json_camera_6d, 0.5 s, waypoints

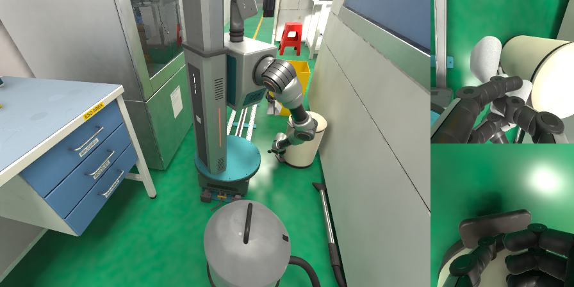R 504 92 1581, 26 52 82, -30 -76 57, 0, tips 0 0 145, 23 11 108, 0 11 108, -23 11 108. L 404 -300 1427, 31 76 57, 94 -16 -30, 0, tips 0 -2 139, 23 13 140, 0 -13 151, -23 11 140. Base. Camera 1165, -4 -77 -64
{"right": {"position": [0.504, 0.092, 1.581], "rotation": [-0.920, 0.389, 0.045, -0.295, -0.763, 0.574], "gripper": 0.000, "thumb": [0.000, 0.000, 0.145], "index": [0.023, 0.011, 0.108], "middle": [0.000, 0.011, 0.108], "ring": [-0.023, 0.011, 0.108]}, "left": {"position": [0.404, -0.300, 1.427], "rotation": [0.140, -0.625, 0.768, 0.941, -0.157, -0.300], "gripper": 0.000, "thumb": [0.000, -0.002, 0.139], "index": [0.023, 0.013, 0.140], "middle": [0.000, -0.013, 0.151], "ring": [-0.023, 0.011, 0.140]}, "base": [0.000, 0.000, 0.000]}

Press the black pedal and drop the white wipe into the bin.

{"right": {"position": [0.506, 0.109, 1.595], "rotation": [-0.920, 0.390, 0.045, -0.296, -0.764, 0.574], "gripper": 0.000, "thumb": [0.000, 0.000, 0.145], "index": [0.023, 0.011, 0.108], "middle": [0.000, 0.012, 0.109], "ring": [-0.023, 0.011, 0.108]}, "left": {"position": [0.404, -0.300, 1.427], "rotation": [0.140, -0.624, 0.768, 0.941, -0.158, -0.300], "gripper": 0.000, "thumb": [0.000, -0.015, 0.131], "index": [0.023, 0.012, 0.140], "middle": [0.000, 0.014, 0.138], "ring": [-0.023, 0.011, 0.140]}, "base": [0.000, 0.000, 0.000]}
